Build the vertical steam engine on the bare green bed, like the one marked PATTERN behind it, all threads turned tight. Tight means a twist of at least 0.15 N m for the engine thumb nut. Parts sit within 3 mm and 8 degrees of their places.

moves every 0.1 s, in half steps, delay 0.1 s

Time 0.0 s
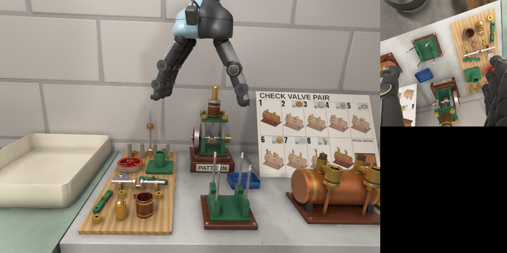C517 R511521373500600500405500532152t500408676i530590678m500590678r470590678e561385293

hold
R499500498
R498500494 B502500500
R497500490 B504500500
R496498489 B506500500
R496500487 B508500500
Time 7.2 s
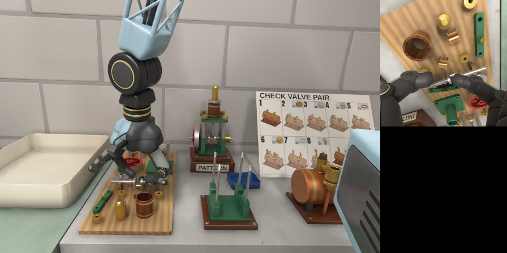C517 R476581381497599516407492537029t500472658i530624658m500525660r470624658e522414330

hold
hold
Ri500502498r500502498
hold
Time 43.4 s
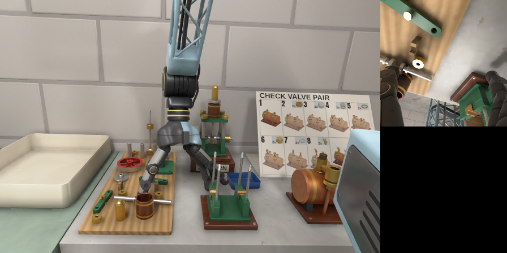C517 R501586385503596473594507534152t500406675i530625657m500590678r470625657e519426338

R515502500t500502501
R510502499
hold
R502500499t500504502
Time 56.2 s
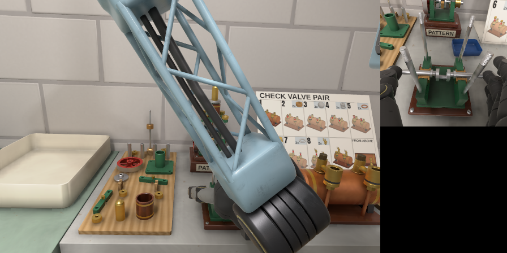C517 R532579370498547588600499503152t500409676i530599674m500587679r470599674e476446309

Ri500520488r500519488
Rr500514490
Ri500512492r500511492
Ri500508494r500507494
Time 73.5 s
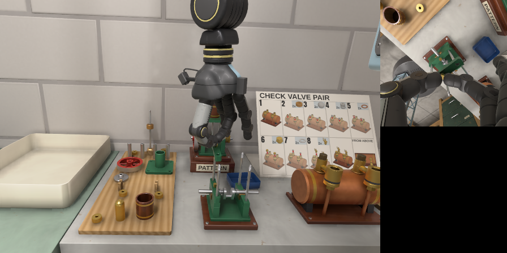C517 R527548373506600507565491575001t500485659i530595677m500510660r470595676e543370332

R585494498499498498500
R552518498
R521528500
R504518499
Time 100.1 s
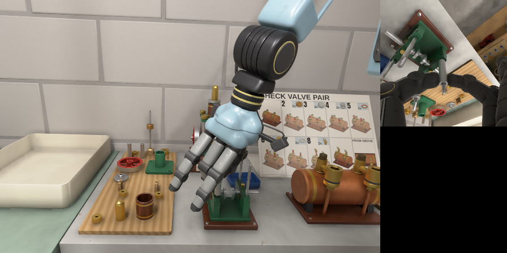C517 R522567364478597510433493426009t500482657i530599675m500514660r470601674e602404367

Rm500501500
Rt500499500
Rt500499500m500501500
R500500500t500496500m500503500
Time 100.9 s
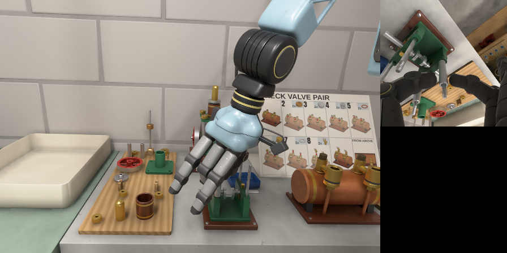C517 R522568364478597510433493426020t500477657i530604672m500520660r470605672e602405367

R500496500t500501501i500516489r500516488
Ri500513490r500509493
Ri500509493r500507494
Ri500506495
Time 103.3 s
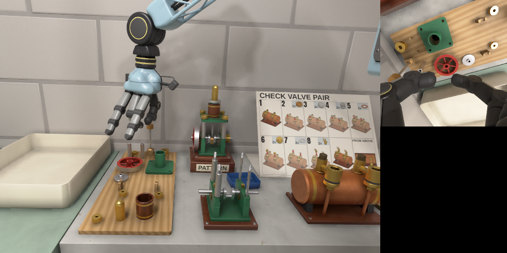C517 R467556426496600502467501405023t500476658i530624657m500522660r470625657e560434374

R438510568504488492500
R447524559504490494500
R455536550503490497500
R468552538503494497500
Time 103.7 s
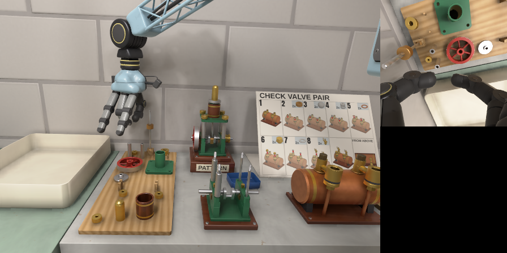C517 R456560439500600502475502403023t500476658i530624657m500522660r470625657e542451370

R480572523504496499500
R491576511
R497564505
R501536502
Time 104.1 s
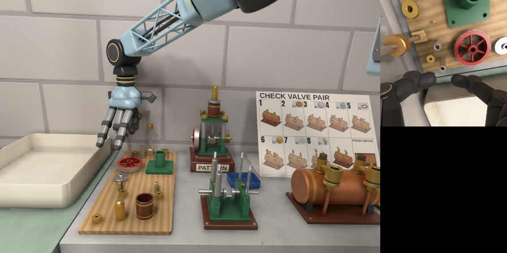C517 R453574442501600502477502403023t500476658i530624657m500522660r470625657e533465367

R500514500
R500500500502500499500
hold
R500500500
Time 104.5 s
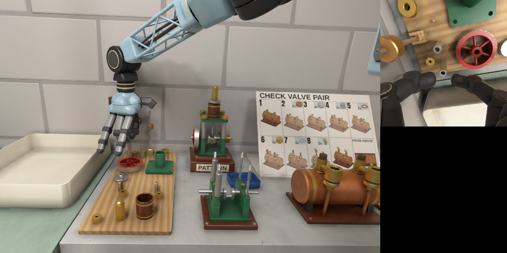C517 R453576442501600503477503403023t500476658i530624657m500522660r470625657e532466366

R502512499
R502530499t500501500m500499500
R502538499t500504500m500496500
R500534500t500505500m500495500
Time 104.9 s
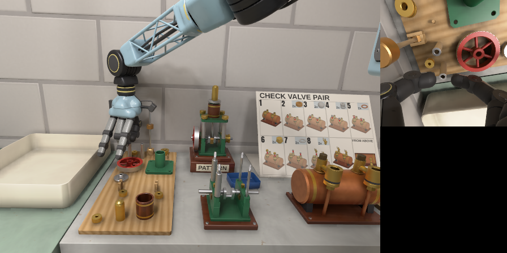C517 R453581442501600503477503403021t500477658i530624657m500521660r470625657e531470365

R501520502m500495500
Rt500504500m500495500
Rt500503500m500495500
Rt500503500m500495500
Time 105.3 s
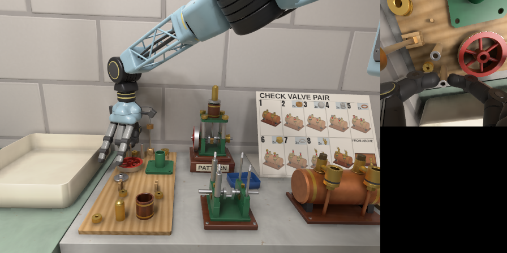C517 R453584442501600503477503403011t500481658i530624657m500515660r470625657e530473364

Rt500500499m500499499
Rt500501498i500497503m500496497r500496503
R502500499t500503497i500493506m500494496r500493506
Ri500493506m500493496r500493506
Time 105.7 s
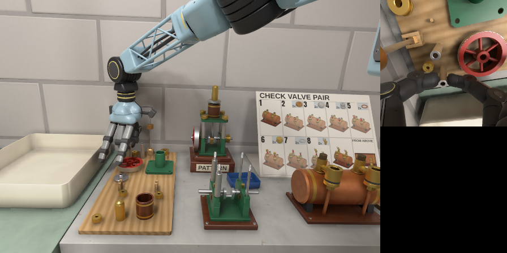C517 R453584442501600503477503403009t500481657i530622660m500514659r470621660e530473365

Rt500504498i500492506m500493497r500492506
Ri500492506r500492506
Ri500492506r500492506
Rt500505498i500492505r500492505
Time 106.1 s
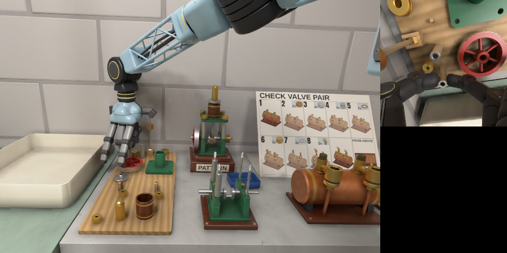C517 R454584442501600503477503403009t500482657i530612667m500513659r470612667e530472365

Ri500492505m500493497r500492505
Rr500492505
R500488500i500494503r500492505e508496504
R500460500e516474512
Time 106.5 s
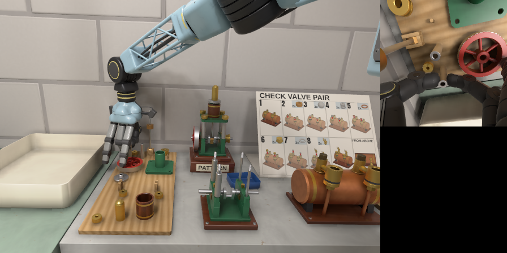C517 R453584442501600503477503403008t500482657i530603672m500514660r470602673e531472365

R502428499i500495502r500497501
R504410499i500495502
R510408493500502500500i500495502r500499500
R527416481500506500500r500497501
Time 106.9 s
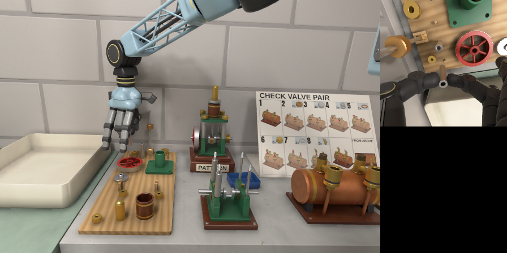C517 R454567442501600504476504403008t500482657i530597675m500514660r470598675e537458369

R546428466498508501500
R565448454497510499500e589412522
R577470446497512499500e590420517
R585484439498514501500e592420512
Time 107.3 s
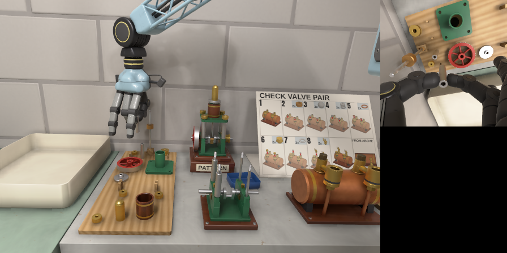C517 R466556433501600505470505405008t500482657i530595676m500514660r470596676e554438373

R592484435498516501500e590418505
R596484431497518499500e585422498
R596484431497518499500
R594486432496516499500
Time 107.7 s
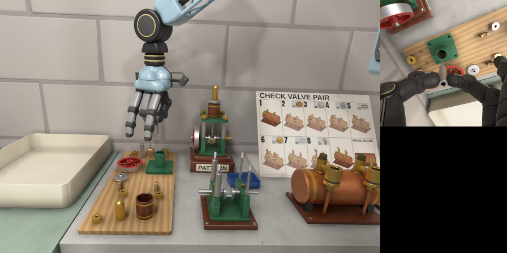C517 R485553419502600505458505409008t500482657i530595676m500514660r470596676e571421373

R594486432496516499500
R596486431498516501500e569436480
R594484432498516501500
R594484432497516499500
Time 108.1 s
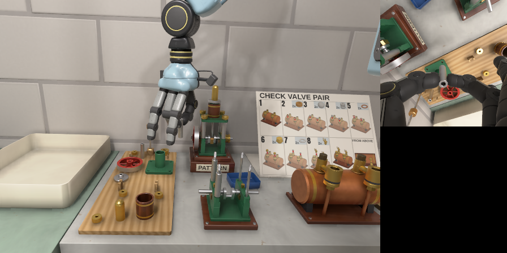C517 R505549405501600504448504415008t500482657i530595676m500514660r470596676e586406368

R594484434497516499500
R594486432497518499500e557442467
R594486432497518499500
R592486435497516499500
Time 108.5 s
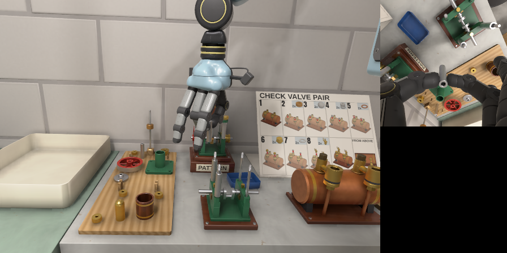C517 R524546391502600504438504422008t500482657i530595676m500514660r470596676e596392361

R585486439498514501500
R566494451498512501500
R547504468497508499500
R522510484
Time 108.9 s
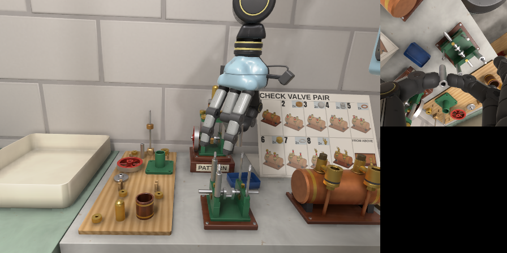C517 R539545381502600503432504427008t500482657i530595676m500514660r470596676e603383354

hold
Rt500503499m500492496r500499501
R500498500
hold
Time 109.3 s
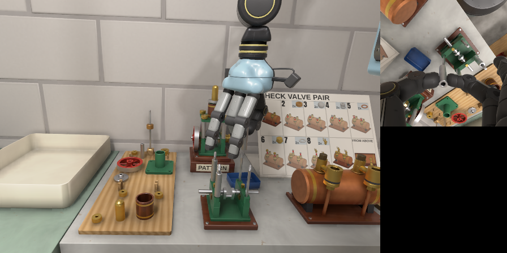C517 R539546380503600502432503427008t500482657i530595676m500514660r470595676e603384354

R501504502497500503500
R501508502492500509500
R503510503493500511500
R503510501496500508500
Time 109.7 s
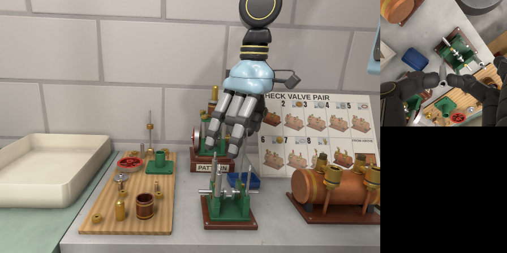C517 R540547381498600499431498427008t500482658i530595676m500514660r470595677e608387356

R500508500
R497508499498500501500
R500510500
R502510499
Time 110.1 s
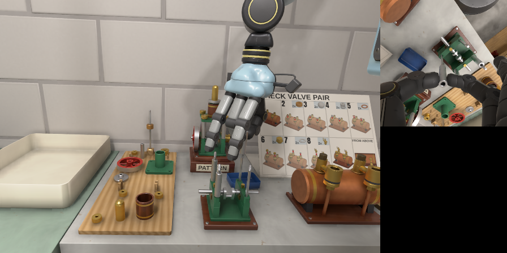C517 R539549380497600497431496427008t500482658i530595676m500514660r470595677e609389357

R500506500
hold
hold
hold
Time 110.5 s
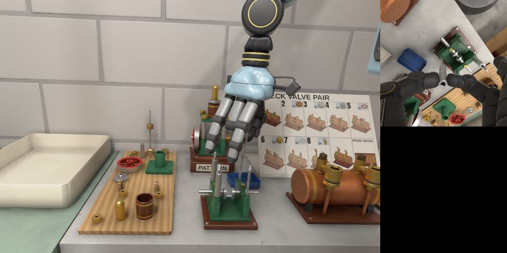C517 R539550381497600497431496427008t500482658i530595676m500514660r470595677e609390357

R500516500e499514509
R500534500e493524517
R500546500e488530521
R500544500e485528519
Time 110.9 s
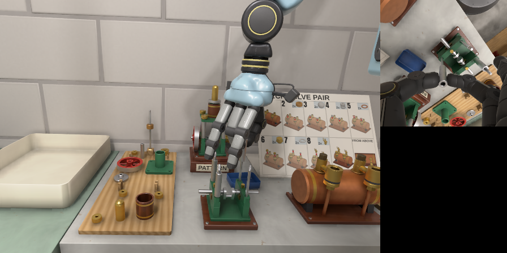C517 R539556381497600497431496427008t500482658i530595676m500514660r470595677e608394360

R502542499e485526518
R502540499e485526518
R500540500e487526517
R500536500t500503499m500494497e488522514
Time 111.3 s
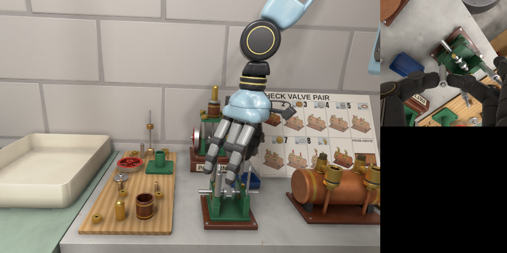C517 R539565381497600497431496427008t500482658i530595676m500514660r470595677e605400364

R500524500t500501500m500498499e490514509
R502510499t500499500m500501500e495506504
R502502499e498500501
Rt500499500e500502500
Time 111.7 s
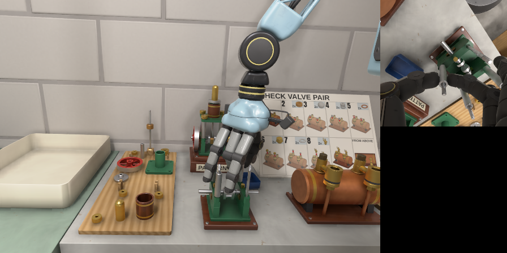C517 R539568380497600497431496427011t500481658i530595676m500515660r470595677e603402365

Rt500498500m500501500
Rt500496500m500503500
Rt500495500m500505500
Rt500497500i500504498r500504498
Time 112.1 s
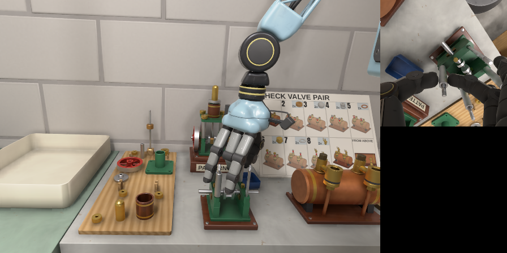C517 R540568380497600497431496427017t500478658i530595676m500518660r470595677e603402365

Rt500499500i500515492r500516491
R500498500i500520488r500521487
Ri500519488r500520487
R500498500i500515490r500514489
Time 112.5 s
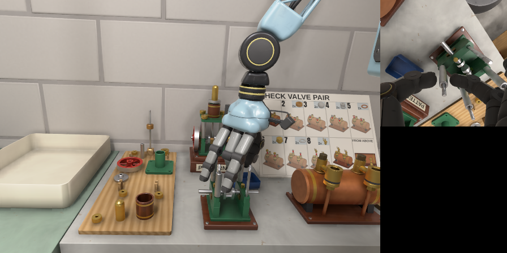C517 R539568380497600497431496427020t500477658i530614665m500520660r470615665e603402365

Ri500509493r500509493
R500498500i500505496
R500492500i500503497
R500464500r500501499
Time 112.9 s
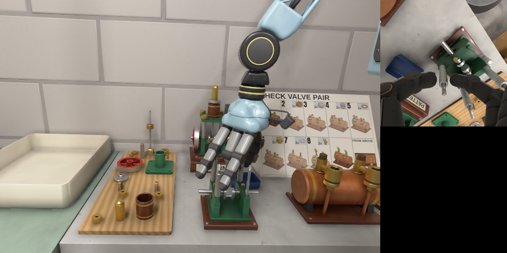C517 R539567381497600497431496427020t500477658i530622659m500520660r470624658e604402365

R498434501
R490418503501502502500
R478424509501506504500e522458472
R448460529502512508500r500502498
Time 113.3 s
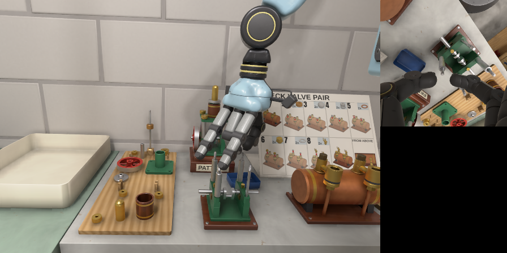C517 R537552381495600498430496429020t500477658i530622659m500520660r470623658e607392359

R422500546504518511500
R406526553502520514500
R405530556505520515500t500499500m500502500
R410530558507520515500e448546529
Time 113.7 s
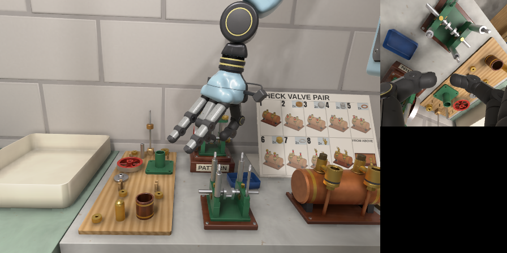C517 R519555392487599501422491438021t500477658i530622659m500521660r470623659e599398364

R411530562509520514500
R412532566509518514500t500499500
R413528570509518514500
R418528572508518512500
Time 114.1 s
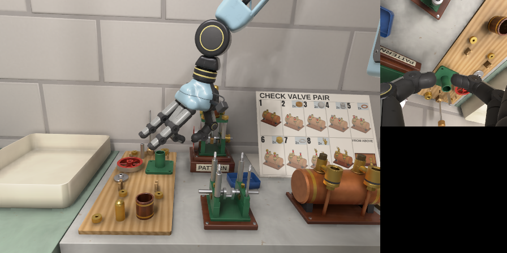C517 R501561406479597508415486449023t500476658i530622659m500522660r470623659e588408369

R419526574508518512500
R419528576508518512500e444550516
R421526580510518511500e444554514
R425526581510518511500e439554511
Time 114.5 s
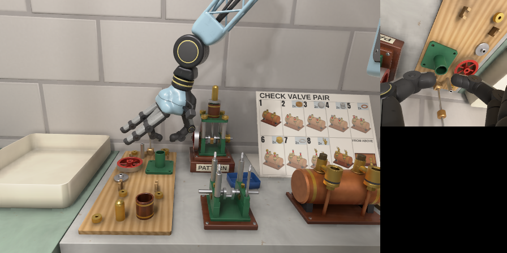C517 R484567422473595516410481460023t500476658i530622659m500522660r470623659e577420373

R425524581510516511500e437552508
R425524579509516510500e439556505
R432524575509514510500
R449530558509510508500
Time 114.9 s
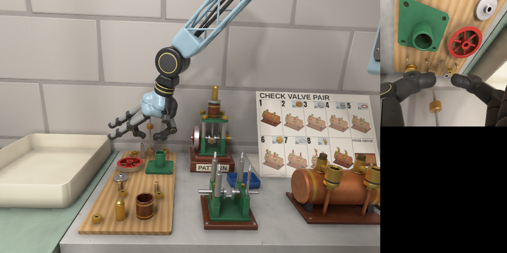C517 R469572438469592524408477469023t500476658i530622659m500522660r470623659e565433375

R468532538506508504500
R485522518505504503500
hold
hold
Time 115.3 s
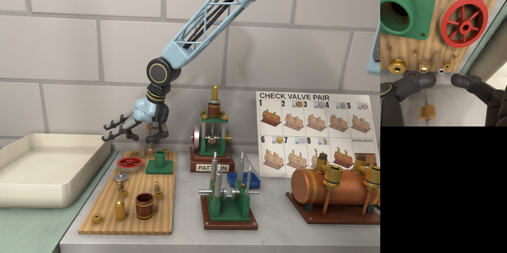C517 R464576443468591527407476472023t500476658i530622659m500522660r470623659e560439375

hold
R497516499
R497532499t500502500m500498500r500502498
R497536499t500505500m500495500
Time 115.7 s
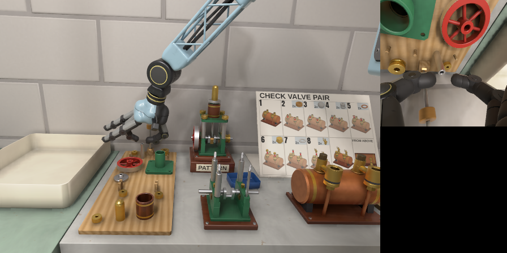C517 R464579443468591527407476472023t500476658i530622659m500522660r470623659e559441375

R500528500m500495500
R502518499t500504500m500495500
Rt500503500m500495500
Rt500503500m500495500
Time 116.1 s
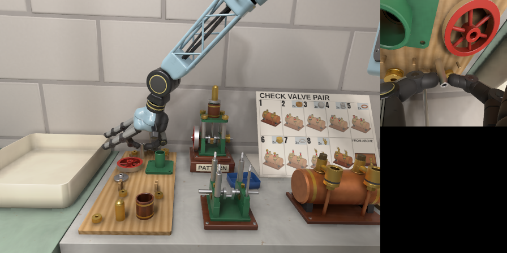C517 R464584443468591527407476472012t500481658i530622659m500516660r470622660e558444375

Rt500499500m500499499
Rt500500499i500501499m500497498r500502498
Rt500502498i500498502m500494496r500498501
Rt500504497i500494505m500493496r500494505
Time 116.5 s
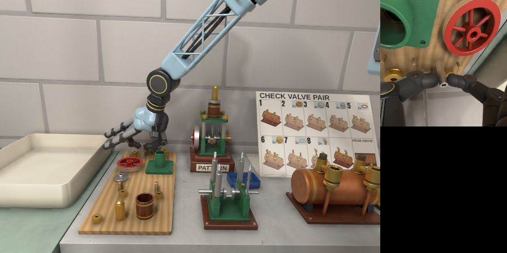C517 R464584443468591527407476472011t500480658i530621661m500514660r470620661e558443375

Rt500504498i500492506r500492506
Rt500505498i500491507m500493497r500494504
Ri500492505r500496503
Ri500493504r500499500
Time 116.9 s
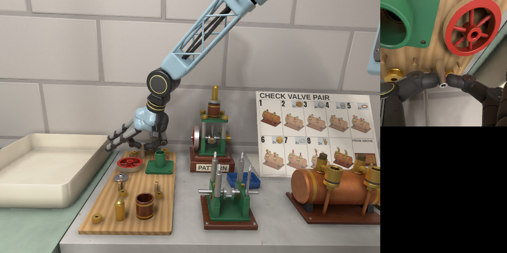C517 R464584443468591528407476472009t500481658i530611668m500513659r470607671e558443375

Ri500495503
Ri500493504m500494497r500501499
Ri500492504r500494503
R499482498
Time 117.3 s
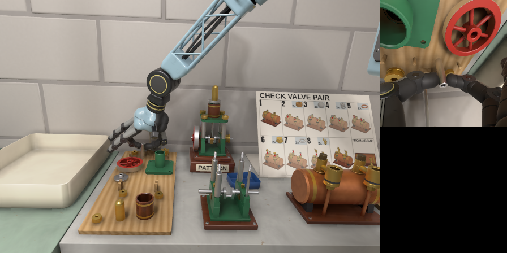C517 R464584443468591528407476472009t500481658i530602673m500513660r470607671e558443375

R499450498i500495502r500493504
R511428488i500495502r500494503
R533428464498496501500e540420493
R554440445498494501500e547410489
